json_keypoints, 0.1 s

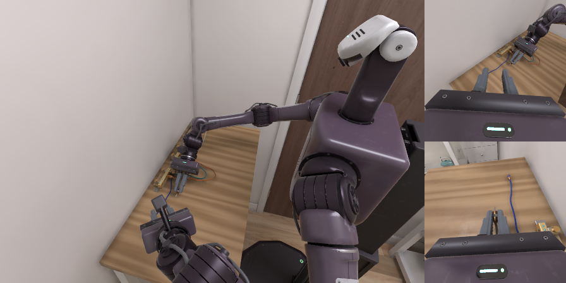R 522 149 54, -18 81 -56, 98 21 0, 9. L 416 351 237, 71 -50 -50, -57 -82 0, 28. Base. Camera 153 577 730, 37 -70 -61, -87 -49 3
{"right": {"points": [543.9, 52.4, 120.9, 508.0, 146.2, 53.6, 536.7, 152.6, 53.5]}, "left": {"points": [331.3, 410.8, 296.6, 402.5, 331.4, 236.7, 429.9, 370.4, 236.5]}, "base": [0.0, 0.0, 0.000]}

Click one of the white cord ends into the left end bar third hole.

{"right": {"points": [497.1, 57.0, 127.9, 476.4, 154.6, 60.5, 496.7, 156.7, 60.4]}, "left": {"points": [331.2, 411.0, 296.5, 402.4, 331.6, 236.6, 429.8, 370.7, 236.4]}}
